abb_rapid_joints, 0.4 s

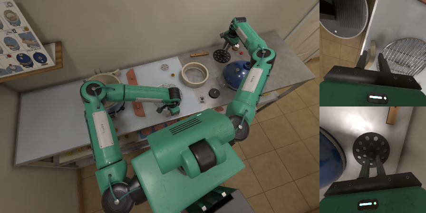R joints 101 63 -123 42 -69 79 65, 591 -773 77, 1 0 -100, 100 -1 1, 19. L joints 100 -6 -107 108 -86 70 19, 353 -145 58, 1 0 -100, 100 -5 1, 33. Torso joints 576. Base. Camera 63 87 940, 37 -19 -91, -48 -87 -1
T_ROB_R: MoveAbsJ [101.3,63.3,-122.9,41.8,-69.1,78.5,65.4], vmax, fine, tool0;
T_ROB_R: g_MoveTo 19.0;
T_ROB_L: MoveAbsJ [100.4,-6.2,-106.6,108.2,-85.8,70.3,19.4], vmax, fine, tool0;
T_ROB_L: g_MoveTo 33.0;
Set_torso [576.0];
Set_base [0.0,0.0,0.0];

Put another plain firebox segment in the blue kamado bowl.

T_ROB_L: MoveAbsJ [100.6,-6.0,-106.3,108.3,-85.6,70.4,19.3], vmax, fine, tool0;
T_ROB_L: g_MoveTo 0.3;
Set_base [0.1,0.1,0.0];
